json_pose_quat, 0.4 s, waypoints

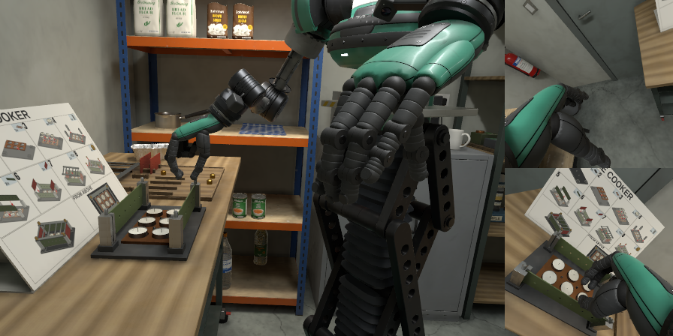R 409 -150 996, 9 -6 -99, 88 -47 11, 15, tips 15 32 125, 24 62 125, 6 62 125, -10 40 66, -22 39 59. L 393 337 1113, 0 1 -100, -100 1 0, 96, tips 15 12 123, 21 -106 124, 4 -106 125, -13 -107 122, -28 -104 102. Base. Camera 641 546 1191, -48 -84 -24, -87 49 3
{"right": {"position": [0.409, -0.150, 0.996], "rotation": [0.048, 0.856, 0.514, 0.024], "gripper": 0.015, "thumb": [0.015, 0.032, 0.125], "index": [0.024, 0.062, 0.125], "middle": [0.006, 0.062, 0.125], "ring": [-0.010, 0.040, 0.066], "little": [-0.022, 0.039, 0.059]}, "left": {"position": [0.393, 0.337, 1.113], "rotation": [0.002, -0.704, 0.710, 0.004], "gripper": 0.096, "thumb": [0.015, 0.012, 0.123], "index": [0.021, -0.106, 0.124], "middle": [0.004, -0.106, 0.125], "ring": [-0.013, -0.107, 0.122], "little": [-0.028, -0.104, 0.102]}, "base": [0.000, 0.000, 0.000]}

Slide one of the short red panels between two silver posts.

{"right": {"rotation": [0.048, 0.856, 0.514, 0.025], "gripper": 0.016, "thumb": [0.015, 0.031, 0.124], "middle": [0.006, 0.061, 0.125], "little": [-0.021, 0.039, 0.060]}, "base": [-0.008, -0.046, 0.099]}
